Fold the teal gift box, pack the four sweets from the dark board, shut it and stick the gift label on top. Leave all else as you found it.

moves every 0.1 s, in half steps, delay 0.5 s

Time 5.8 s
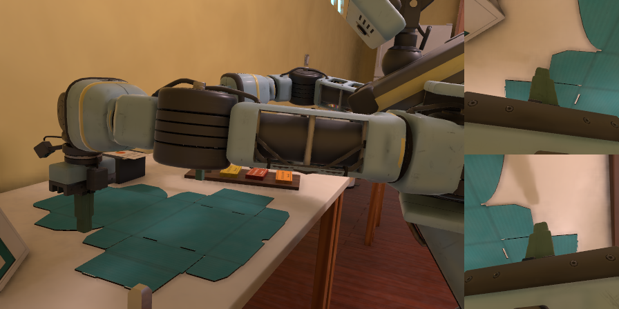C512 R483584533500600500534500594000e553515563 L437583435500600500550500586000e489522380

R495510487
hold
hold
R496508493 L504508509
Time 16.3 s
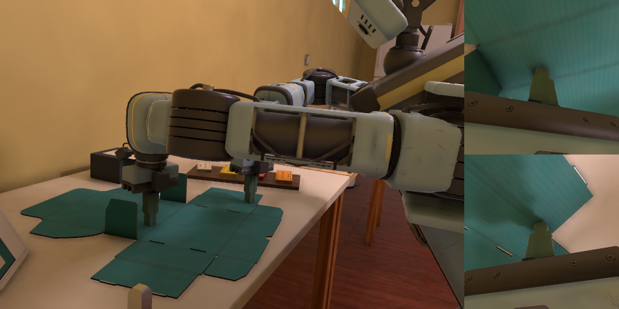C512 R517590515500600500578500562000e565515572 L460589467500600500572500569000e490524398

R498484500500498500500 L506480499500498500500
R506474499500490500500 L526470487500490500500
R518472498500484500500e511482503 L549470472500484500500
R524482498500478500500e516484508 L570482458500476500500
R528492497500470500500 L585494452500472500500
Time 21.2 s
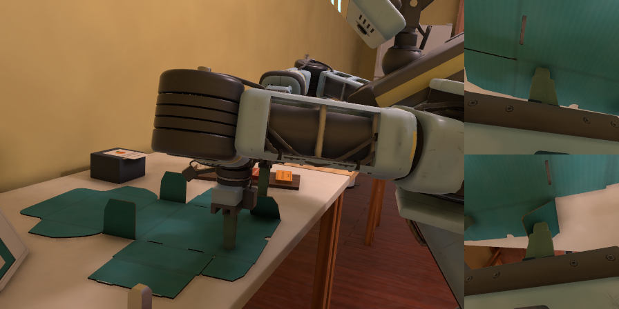C512 R522579485495599484530517594000e556509564 L504589444500600500530500595000e491517371

R500510500
hold
R500510500500500500500
hold
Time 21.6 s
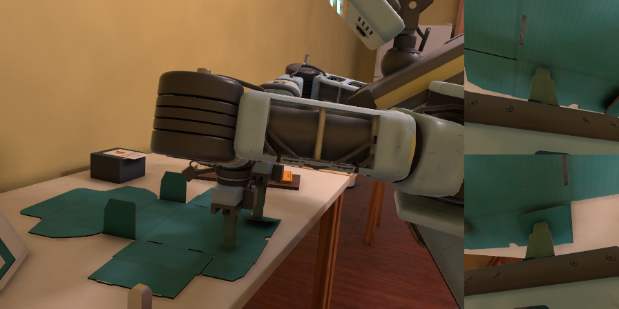C512 R521588480495599484530517594000e550512559 L504589444500600500530500595000e491517371

hold
L493484473
L488464443
L483464422500496500500
L480482412500494500500
L479494408500492500500e540500402
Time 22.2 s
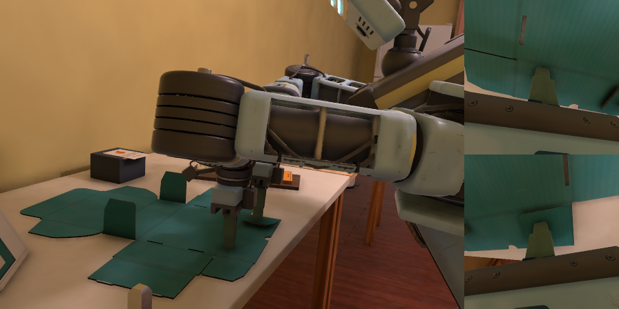C512 R521588480495599484530517594000e550513558 L504589444500600500530500595000e491517371

L481502408500492498500e545500408
L485512421500494498500
L488524441500496500500
L492534469498496500500
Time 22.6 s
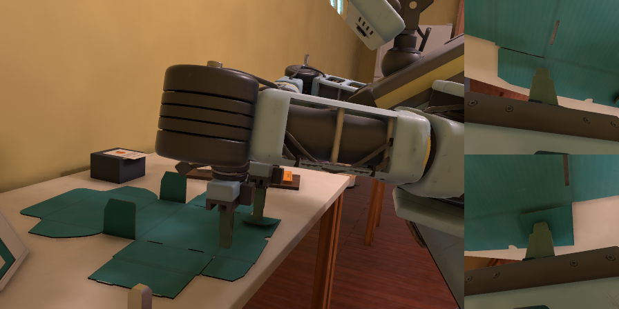C512 R521588480495598484530517594000e550513558 L501583431500600500528500596000e494515359

L498538490498498500500
L500526510
L504510517
L504508517
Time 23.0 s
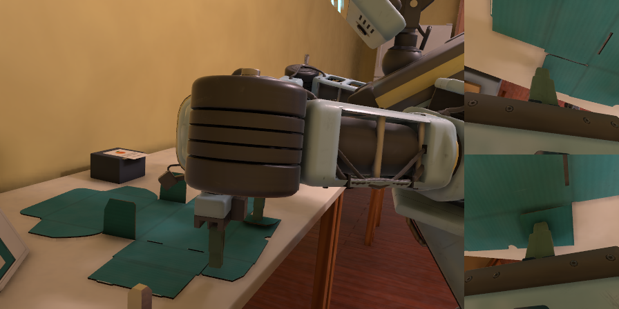C512 R521588480495599484530517594000e550513558 L498585413500600501523499597000e503516339

hold
hold
hold
L502502508498500482500
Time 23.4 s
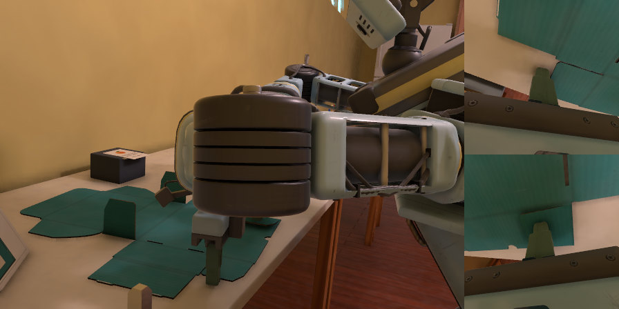C512 R521588480495599484530517594000e549513558 L497590411500600500522501598000e504520336

L502498508492500467500
L499496506490500461500
L500496508491500463500
L500494508491500463500e479500540
L502494508491500465500
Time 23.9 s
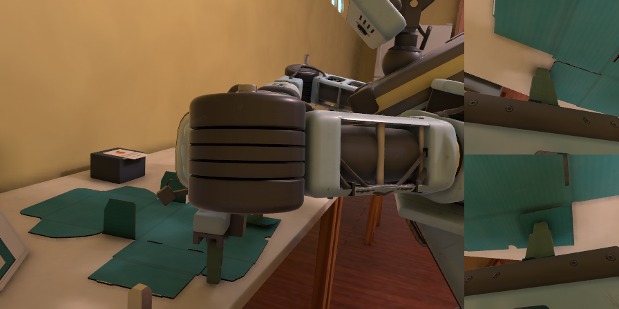C512 R521588480495599484530517594000e550513558 L498590412499600499522501598000e503519338

L502488510504500476500
R500510500 L503482512517500485500
L504476516522500490500
L504472517523498492500
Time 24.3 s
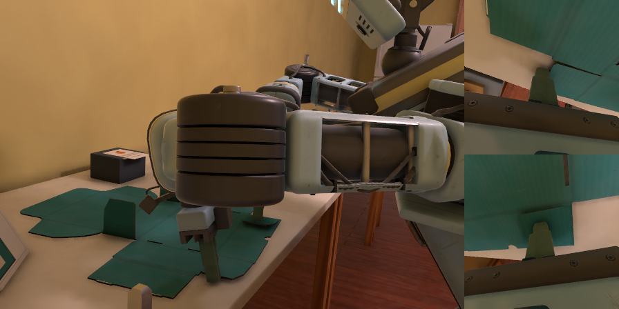C512 R521588480495599484530517594000e550513558 L498589412522597493522503597000e500520344

L505472521516498496500
L506472525
L507472529504500499500
L508476533504498501500
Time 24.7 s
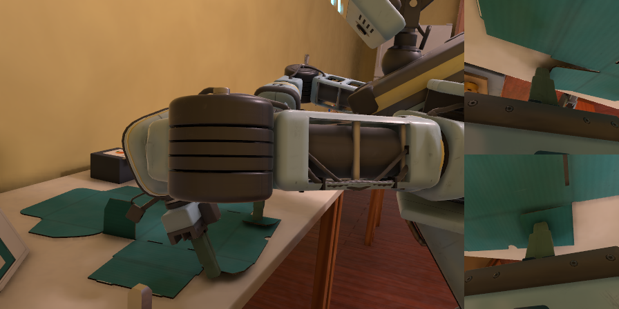C512 R521588480495599484530517594000e550513558 L498587413542590492524498597000e498521346

L510484539507496513500
L512492549511494526500
L515494554510494533500e496478509
L514486550512494532500e499472511
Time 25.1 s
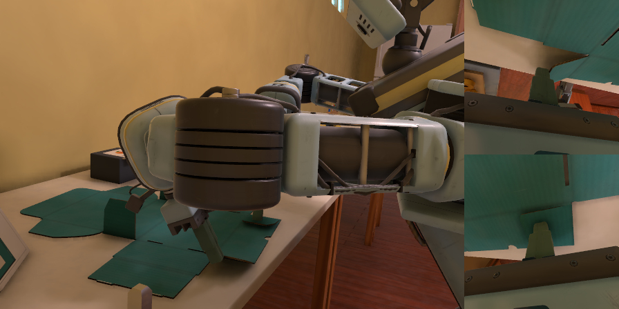C512 R521588480495599484530517594000e550513558 L499581415545589501523488596000e500520344

L512488540511498526500
L510496531509504520500
L506500525509508518500
L506504525506508517500
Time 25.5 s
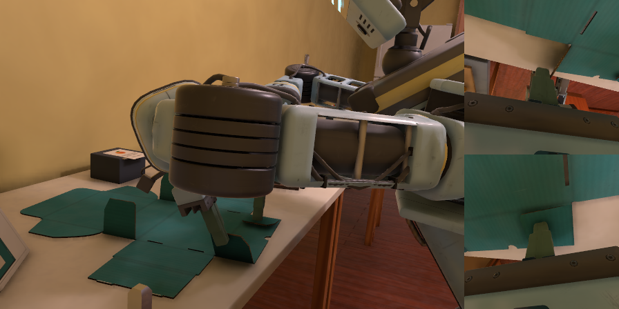C512 R521588480495599484530517594000e550513558 L501577422537593505523486596000e499518346

L510510533506504515500
L514520540505500511500
L514530540
L511538534500500502500
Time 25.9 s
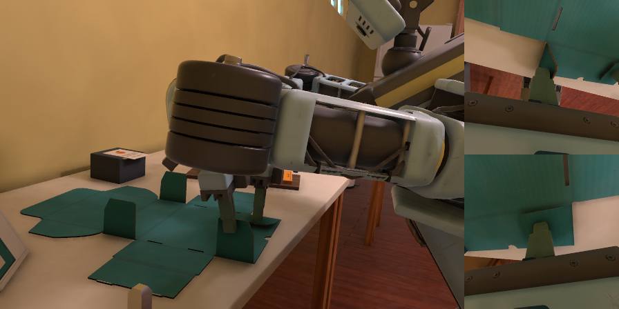C512 R521588480495599484530517594000e550513558 L504575431517598512525484595000e498514349

L506544525e488514534
L504546516
L502534508
L500516502
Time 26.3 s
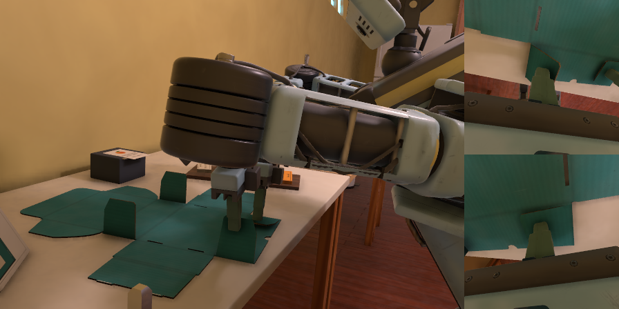C512 R521588480495599484530517594000e550513558 L506576437507598516530483594000e496514354

L498504500
hold
hold
R500468500 L498462500
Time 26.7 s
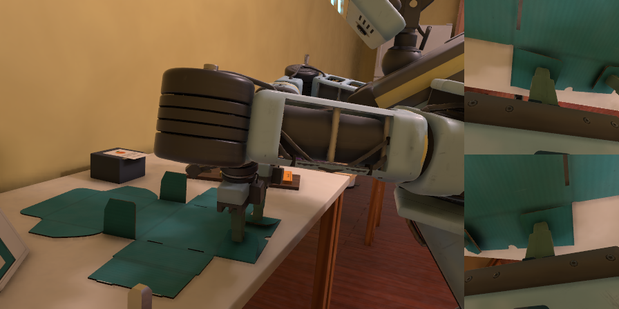C512 R521588480495598484530517594000e550513558 L508585444505599516530483594000e493517361

R500426500 L498422499
R501406504 L497406495e513448485
R501416514500500500540 L490418486498500500540
R497440538502500500540e531468519 L474442471496500501540
R494468561505500497540 L458470455496500501540
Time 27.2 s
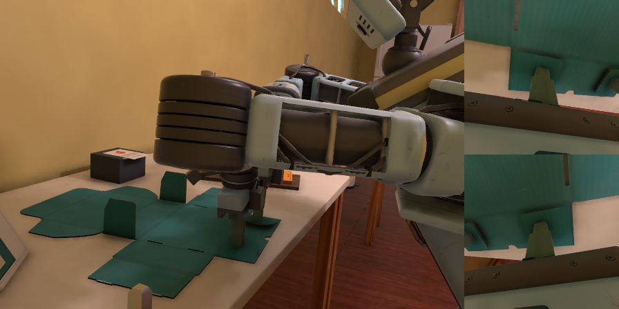C512 R521588480495599484530517594000e550513558 L508587444505598516530483594000e493518362

R492494582505502497540 L442494440494500501540
R486512592505502497529 L434512434494498501529
R480524595506504499500 L429526437494496501500
R475532593504504499500e539520532 L425534440496496501500e516518463
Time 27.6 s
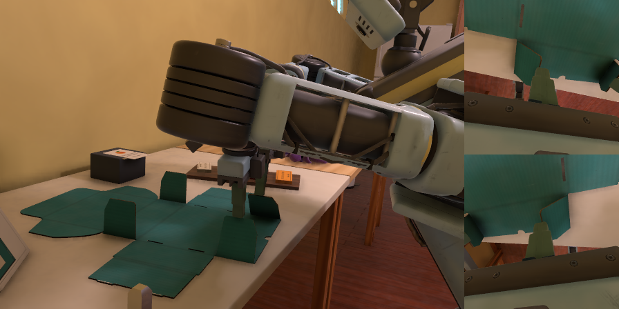C512 R521574481495599484530517594000e554505560 L507572443505599516530483594000e495509359

R471536590504506499500 L424538444496494501500
R471538590503506497500 L425538446496494501500
R470538588503506497500 L425538448496494501500
R471540583502506500500 L428540450498494500500
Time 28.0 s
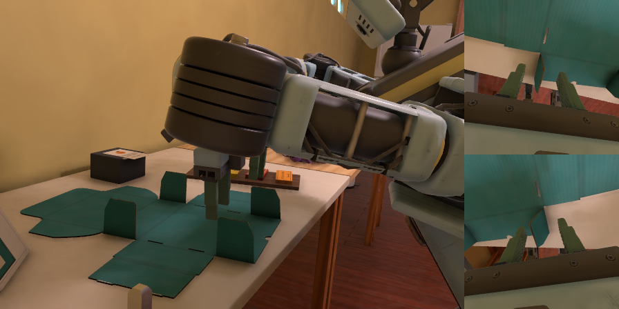C512 R518569497496599487531513594059e563505568 L496567431504599513530487594059e499510348

R476544570502506500500 L440544457498494500500
R482546554e506518507 L455546468
R489546530502502500500e498516499 L473546482
R496542509e496512499 L491542496
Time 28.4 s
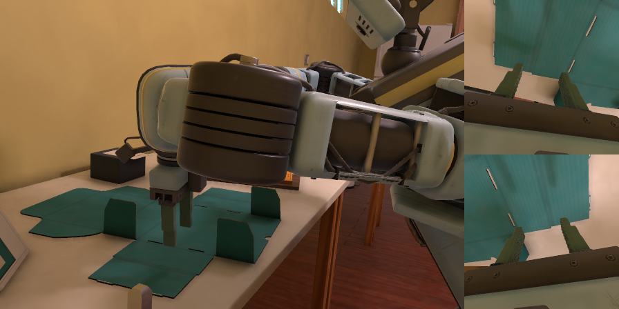C512 R513576517497599490535510593060e570510575 L480575419503599510526490596060e502515341

R498526490 L504526509
R494508483 L506508517
R495508481498500500500 L506508517
hold
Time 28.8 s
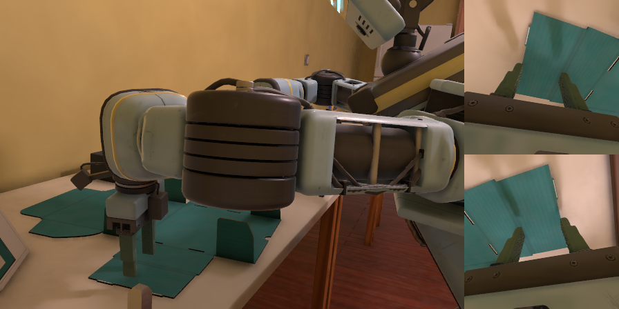C512 R507585532498600491538509592060e573516577 L467584410503600508523491597060e502519339

L505506511
hold
R498506490493498498500 L504506509503500495500
R498500490486498487500 L502500508502502481500
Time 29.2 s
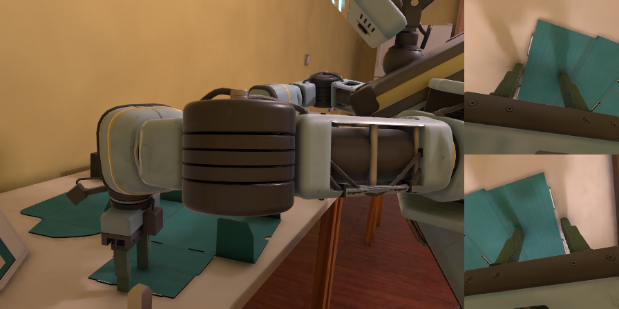C512 R507590533498600493539507592061e571517576 L466589410502600507522493597061e501521341

R496494491479496474500 L502494508502504467500
R496492491476496469500 L502492510501504461500
R497492488475496467500 L504492509500504459500
R499492488475494467500 L505492511500506459500e476506553
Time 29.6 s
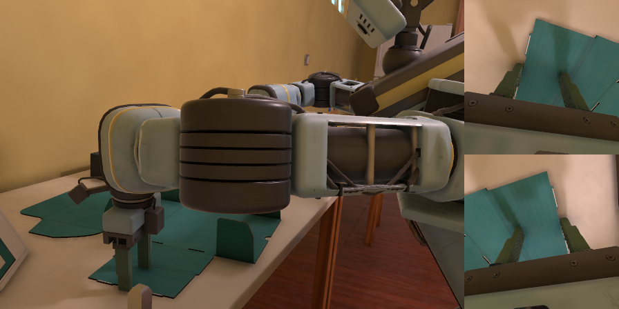C512 R506590532498600494539506592061e570517576 L466589410502600506522494597061e501521341

R499490486478494468500 L505490511499506463500
R499484486485496481500e470506479 L505484513501504477500
R496476484e489486490 L506478515
R495470481 L509470518
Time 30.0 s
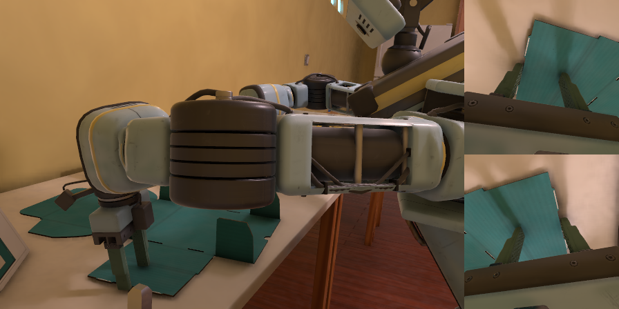C512 R506590532514598485539509592061e566519574 L465588410521598504522491597061e498522347

R494468477 L508468523
R493468473 L509468527503498497500
R490470469 L510470531
R489472466 L511472534
